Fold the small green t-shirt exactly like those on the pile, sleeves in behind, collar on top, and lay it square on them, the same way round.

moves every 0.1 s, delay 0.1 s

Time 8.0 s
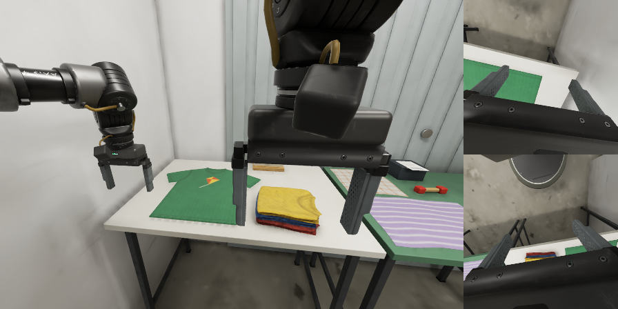C520 R517533292500600500400500510110e575468255 L425566362500600500400500510110e404494302 E506521

hold
E500510
E500534
E500568
E500601
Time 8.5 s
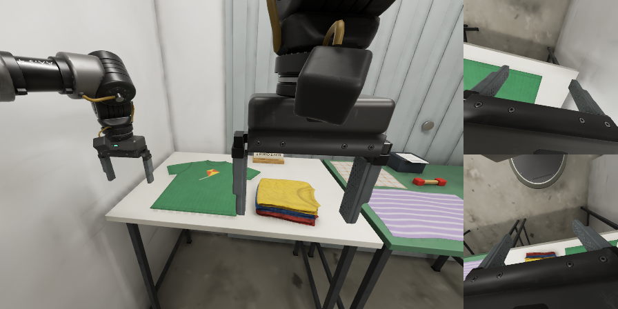C524 R517532293500600500400500510110e575466255 L425564362500600500400500510110e404493302 E506525

E499622
E499626
E499613
E500583
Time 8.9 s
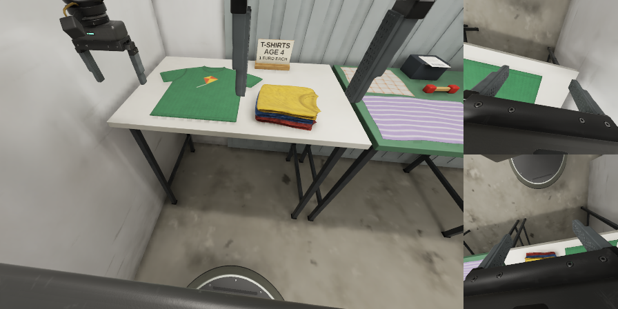C552 R517522299500600500400500509110e575457262 L424555368500600500400500509110e404483308 E506553

hold
hold
hold
hold
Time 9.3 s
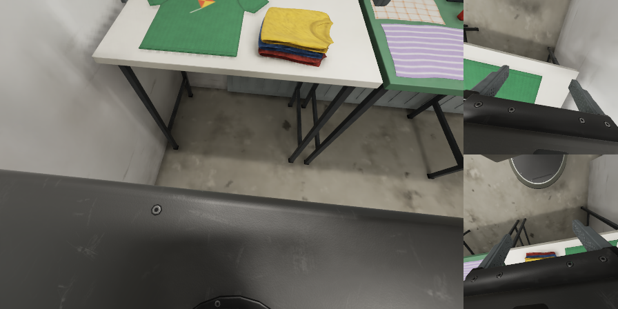C565 R516519304500600500400500509110e575454266 L424552372500600500400500509110e404480312 E506566

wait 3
R500499500 L500499500
R500495500e500495500 L500495500e500495500
R500488500e500488500 L500488500e500488500
R500481500e500481500 L500481500e500481500
